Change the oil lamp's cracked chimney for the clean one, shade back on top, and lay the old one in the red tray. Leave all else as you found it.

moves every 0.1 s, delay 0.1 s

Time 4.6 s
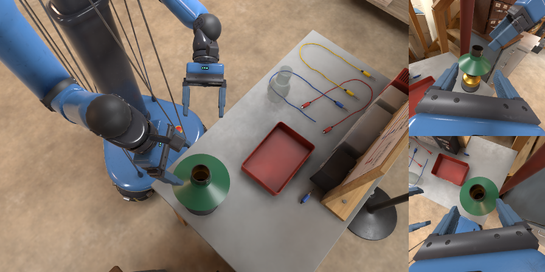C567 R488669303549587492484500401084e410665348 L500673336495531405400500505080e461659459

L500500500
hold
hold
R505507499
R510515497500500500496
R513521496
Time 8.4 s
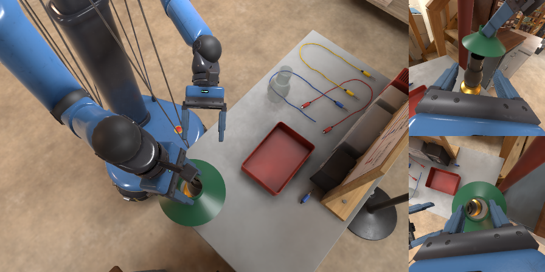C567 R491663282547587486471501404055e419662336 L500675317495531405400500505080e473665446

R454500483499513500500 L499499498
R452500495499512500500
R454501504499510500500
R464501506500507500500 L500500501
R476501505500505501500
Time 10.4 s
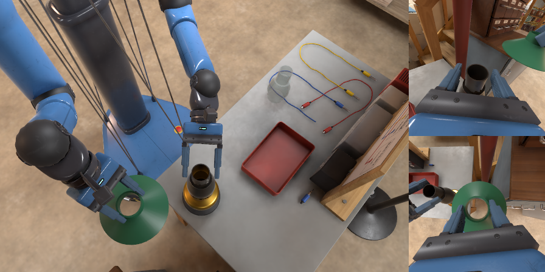C567 R462664278542587474448499414055e407665345 L499681298495531405400500505064e479666430

L500499501500500500496
L500499500
L500500500500500500496
hold
L500500500500500500496
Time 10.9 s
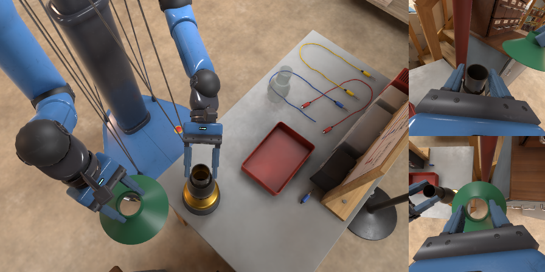C567 R462664278542587474448499414055e406665345 L499681298495531405400500505056e479666430

hold
L500499500500500500496
hold
L500500500500500500496
hold
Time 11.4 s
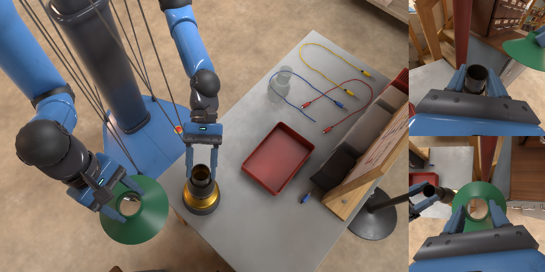C567 R462664278542587474448499414055e406665345 L499681298495531405400500505046e479666430

L500500501500500500496
hold
L500500500
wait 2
L500491500
L500481500
L501471500500500499500
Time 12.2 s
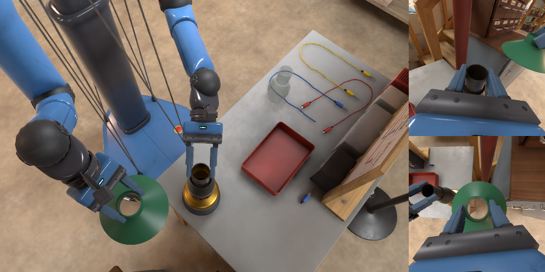C567 R462664278542587474448499414055e406665345 L499677298495531405400500505046e480666430

L503467500500501496500
L510480500502504488500
L517499500504507480500
L522512500506508474500
L525518500507509472500
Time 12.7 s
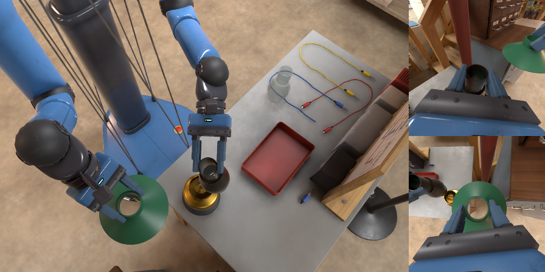C567 R462664278542587474448499414055e406665345 L506671298496538408405527515046e481666425

L525520501507511472500
L525520502507512472500
L525520504507513472500
L526518505507513472500
L526518506508514473500
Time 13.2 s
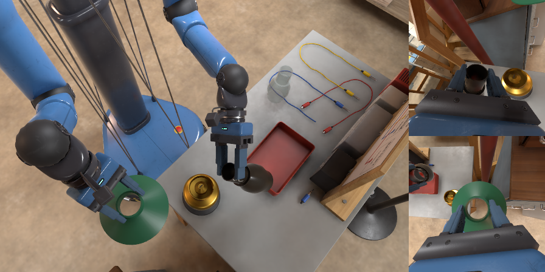C567 R462664278542587474448499414055e406665345 L520682299500551414438567540046e485666420

L525519507509516473500
L525518508508517474500
L525517510508517475500
L525516511508518475500
L525516512508520476500
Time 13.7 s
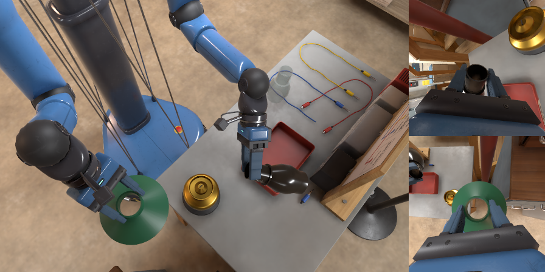C567 R462664278542587474448499414055e406665345 L534693304501563423492577563046e489665415

L524516513508521477500
L524516514508521478500
L524514515508522478500
L523513516507523479500
L523513517507523480500
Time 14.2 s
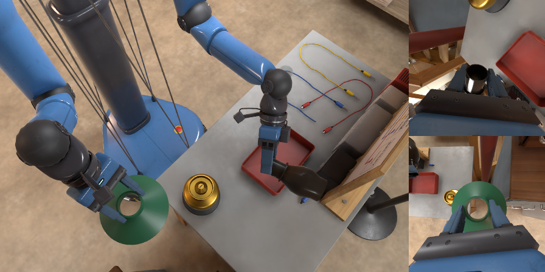C567 R462664278542587474448499414055e406665345 L547701311499574433550559564046e496663411

L522513519507524481500
L521511519506526482500
L521511520505526482500
L520510521505526483500
L519510522505527484500
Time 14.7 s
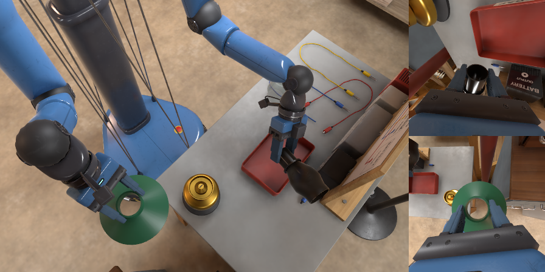C567 R462664278542587474448499414055e406665345 L559708322495582443590529533046e502661409

L519508523504528485500
L518507524503528486500
L517507524502529487500
L516506524501529488500
L515506525500529489500
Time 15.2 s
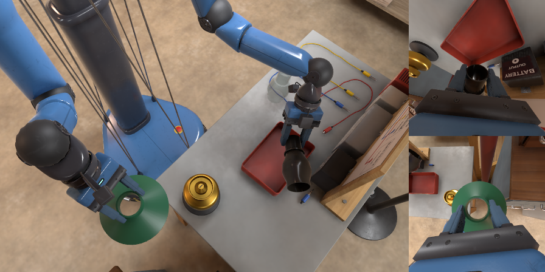C567 R462664278542587474448499414055e406665345 L569713335488587452598503481046e510658408

L513509524500528490500
L511518520500522492500
L508527514499516495500
L504527507499508497500
L501521502500502499500
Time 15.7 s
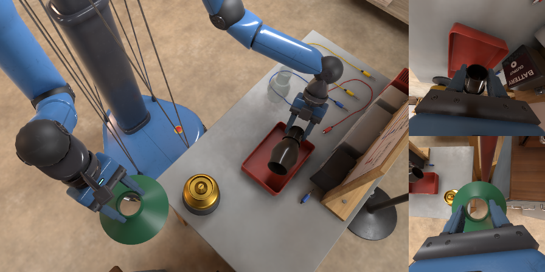C567 R462664278542587474448499414055e406665345 L574724344482588457584492447046e517656408

L499512501
hold
hold
hold
hold
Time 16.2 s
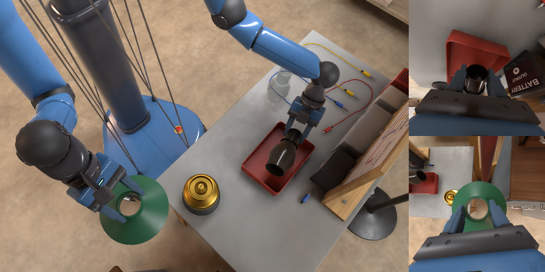C567 R462664278542587474448499414055e406665345 L574727344482589457584492447046e518655408

hold
L500507499
L500514498
L499519498
L499522498
L500518498
